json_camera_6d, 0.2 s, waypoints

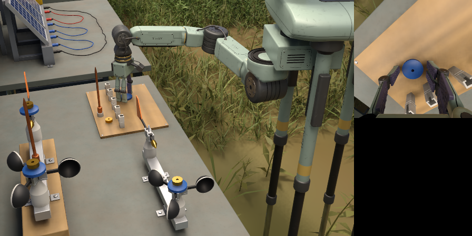R -206 -97 1819, 0 86 51, -34 48 -81, 64. Base. Camera 859, -1 -86 -51
{"arm": {"position": [-0.206, -0.097, 1.819], "rotation": [0.942, 0.168, -0.292, -0.337, 0.479, -0.811], "gripper": 0.064}, "base": [0.000, 0.000, 0.000]}

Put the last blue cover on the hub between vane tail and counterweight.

{"arm": {"position": [-0.206, -0.097, 1.819], "rotation": [0.942, 0.169, -0.292, -0.337, 0.479, -0.811], "gripper": 0.040}, "base": [0.000, 0.000, 0.000]}
